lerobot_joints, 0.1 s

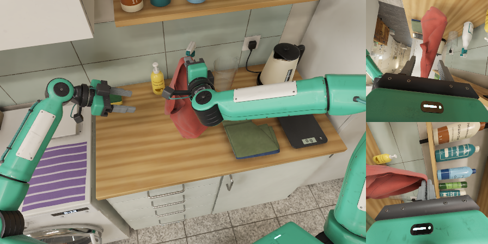R joints 147 17 -125 109 -129 65 -160, 666 -49 1349, 99 -4 -16, 16 -1 99, 3. L joints 102 45 -86 80 146 -69 121, 668 152 1233, 0 -87 -50, 100 0 0, 60. Torso joints 628. Base. Camera 118 116 1871, 54 -14 -83, -28 -96 -2
{"right_j1.pos": 146.8, "right_j2.pos": 17.0, "right_j3.pos": -124.7, "right_j4.pos": 108.9, "right_j5.pos": -129.0, "right_j6.pos": 65.2, "right_j7.pos": -160.1, "right_grip.pos": 3, "left_j1.pos": 102.1, "left_j2.pos": 45.5, "left_j3.pos": -86.3, "left_j4.pos": 79.6, "left_j5.pos": 146.0, "left_j6.pos": -68.5, "left_j7.pos": 120.9, "left_grip.pos": 54, "t1.pos": 628.1, "forward.pos": 0.0, "left.pos": 0.0, "turn_left.pos": 0.0}

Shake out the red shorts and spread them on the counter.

{"right_j1.pos": 146.7, "right_j2.pos": 16.8, "right_j3.pos": -124.7, "right_j4.pos": 108.8, "right_j5.pos": -129.1, "right_j6.pos": 65.2, "right_j7.pos": -160.1, "right_grip.pos": 0, "left_j1.pos": 102.1, "left_j2.pos": 45.4, "left_j3.pos": -86.3, "left_j4.pos": 79.6, "left_j5.pos": 145.6, "left_j6.pos": -68.8, "left_j7.pos": 120.2, "left_grip.pos": 54, "t1.pos": 628.1, "forward.pos": 0.0, "left.pos": 0.0, "turn_left.pos": 0.0}
